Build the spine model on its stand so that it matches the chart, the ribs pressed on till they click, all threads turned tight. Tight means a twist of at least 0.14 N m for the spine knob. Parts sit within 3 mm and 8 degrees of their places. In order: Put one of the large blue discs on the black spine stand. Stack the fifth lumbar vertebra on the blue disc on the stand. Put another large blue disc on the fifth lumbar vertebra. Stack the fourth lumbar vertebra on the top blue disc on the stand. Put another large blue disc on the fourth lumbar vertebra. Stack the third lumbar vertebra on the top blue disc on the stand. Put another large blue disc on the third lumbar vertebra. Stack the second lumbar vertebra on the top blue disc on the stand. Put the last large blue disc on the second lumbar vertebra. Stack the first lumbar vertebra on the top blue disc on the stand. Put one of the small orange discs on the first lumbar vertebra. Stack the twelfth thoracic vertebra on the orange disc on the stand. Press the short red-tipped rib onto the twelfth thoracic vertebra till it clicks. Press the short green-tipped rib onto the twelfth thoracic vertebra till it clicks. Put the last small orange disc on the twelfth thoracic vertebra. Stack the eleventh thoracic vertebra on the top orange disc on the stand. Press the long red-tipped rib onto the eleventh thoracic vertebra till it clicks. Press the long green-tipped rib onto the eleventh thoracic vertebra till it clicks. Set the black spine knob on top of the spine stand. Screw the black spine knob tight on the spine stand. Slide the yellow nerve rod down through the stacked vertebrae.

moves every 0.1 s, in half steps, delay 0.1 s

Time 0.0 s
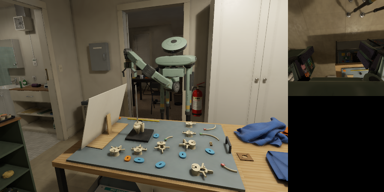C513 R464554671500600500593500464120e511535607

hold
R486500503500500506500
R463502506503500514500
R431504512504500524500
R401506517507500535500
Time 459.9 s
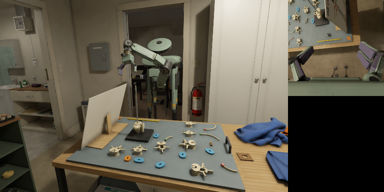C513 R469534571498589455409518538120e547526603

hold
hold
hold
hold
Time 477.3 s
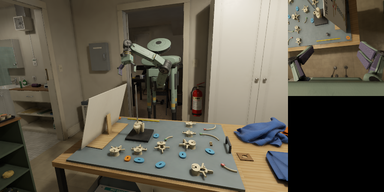C513 R468535572498589455409518538120e546526604

hold
hold
hold
hold
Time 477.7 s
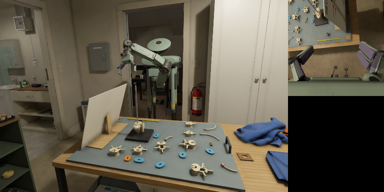C513 R468534574498589454409518538120e547526605

hold
B497500500
B487500500
B471500500
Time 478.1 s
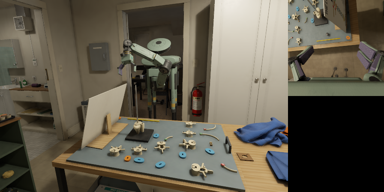C513 R469534574498589454409518538120e547526605

B456500500
B445500500
B441500500
B442500500
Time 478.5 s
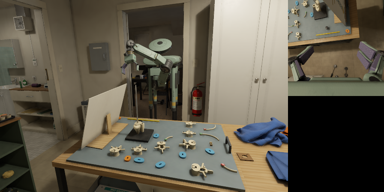C513 R475534595498589454409518538120e553526626

B449500500
B460500500
B475500500
hold
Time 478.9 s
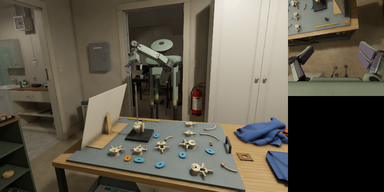C513 R480534612498589454409518538120e559526643

hold
hold
hold
hold
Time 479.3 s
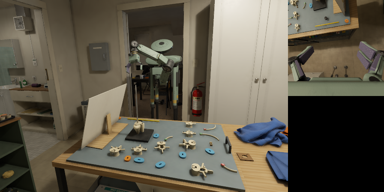C513 R480534611498589454409518538120e558526642

hold
hold
B502500500
B511500500
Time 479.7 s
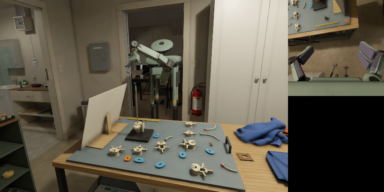C513 R480534612498589454409518538120e558526642

B525500500
B541500500
B553500500
B559499500
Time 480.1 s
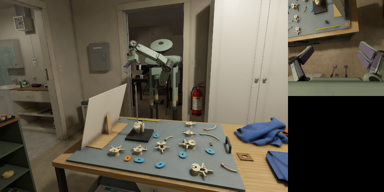C513 R477534601498589454409518538120e556526634

B558499500
B553499500
B541500500
B526500500
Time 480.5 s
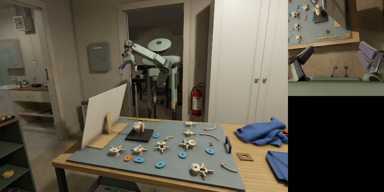C513 R469535576498589455409518538120e547526607

hold
hold
hold
hold
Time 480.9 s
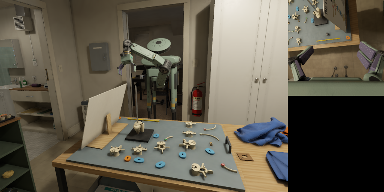C513 R468534575498589454409518538120e546526605

hold
hold
hold
B499500500
B490500500
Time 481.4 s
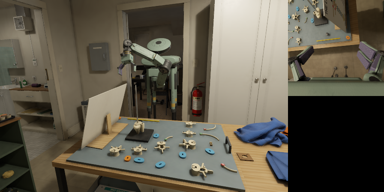C513 R468534574498589454409518538120e546526605

B476500500
B461500500
B449500500
B442500500
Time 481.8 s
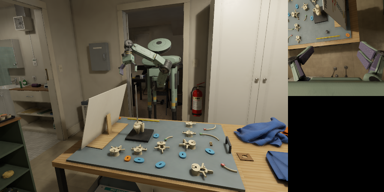C513 R471534585498589455409518538120e551526619

B441500500
B445500500
B455500500
B470500500
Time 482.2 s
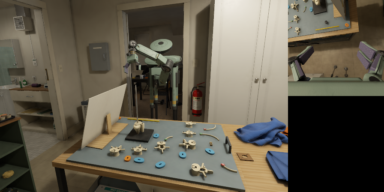C513 R478534605498589454409518538120e556526636

B487500500
hold
hold
hold
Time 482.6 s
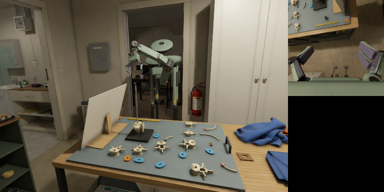C513 R480534613498589454409518538120e559526643

hold
hold
hold
B501500500
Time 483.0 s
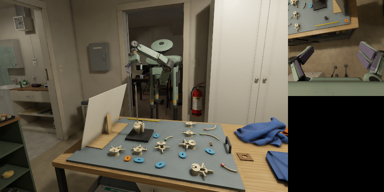C513 R480534612498589454409518538120e558526643

B508500500
B521500500
B537500500
B550500500
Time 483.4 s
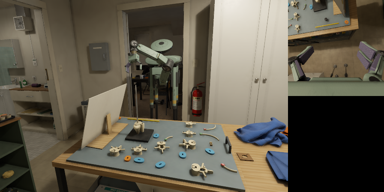C513 R478534606498589454409518538120e556526636

B558500500
B560500500
B556500500
B546500500
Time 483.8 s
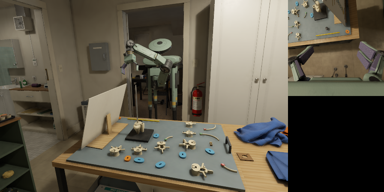C513 R471534582498589454409518538120e549526613

B532500500
B515500500
hold
hold
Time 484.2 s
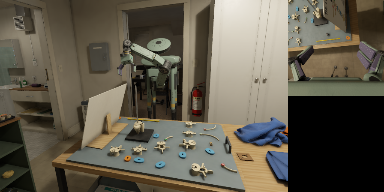C513 R468534574498589455409518538120e546526605

hold
hold
hold
hold
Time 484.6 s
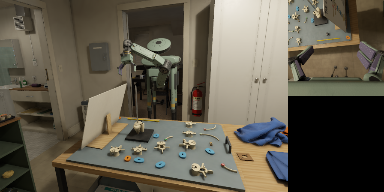C513 R468534574498589454409518538120e547526605

B500500500
B494500500
B481500500
B465500500
B451500500
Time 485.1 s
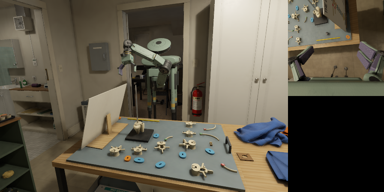C513 R470535578499589455409518538120e549526612

B443500500
B440500500
B444500500
B453500500
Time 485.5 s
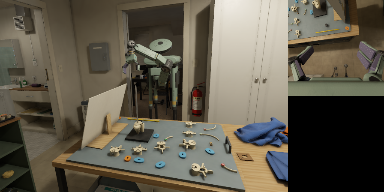C513 R476534598498589454409518538120e554526629

B466500500
B482500500
hold
hold
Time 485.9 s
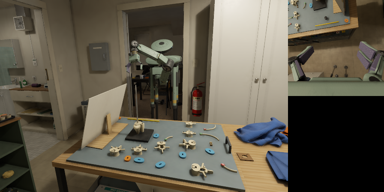C513 R481534614498589454409518538120e559526644

hold
hold
hold
hold
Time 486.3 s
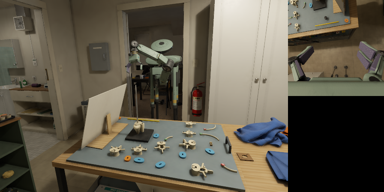C513 R480534613498589454409518538120e558526643

hold
B505500500
B517500500
B533500500
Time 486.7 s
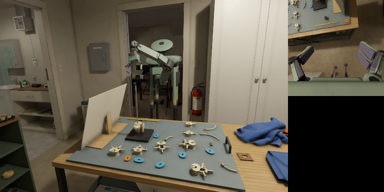C513 R480533611498589454409518538120e558526641

B547500500
B556499500
B560499501
B557499501
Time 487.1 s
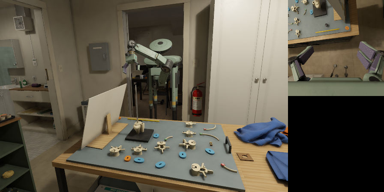C513 R473534590498589454409518538120e551526621

B550500500
B537500500
B520500500
hold
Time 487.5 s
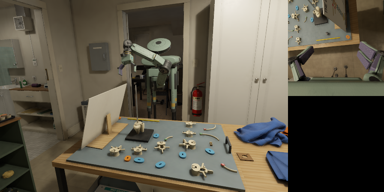C513 R468535574499589455409518538120e546526605

hold
hold
hold
hold
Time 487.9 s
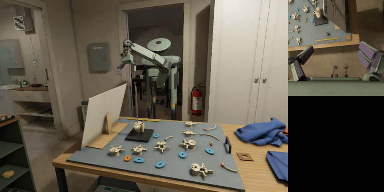C513 R468534575498589454409518538120e546526606

hold
hold
B496500500
B485500500
B470500500
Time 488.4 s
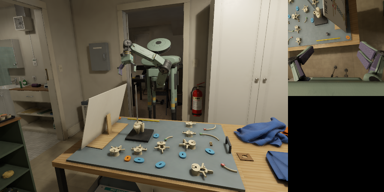C513 R468534575498589455409518538120e547526606

B455500500
B445500500
B440500500
B442500500
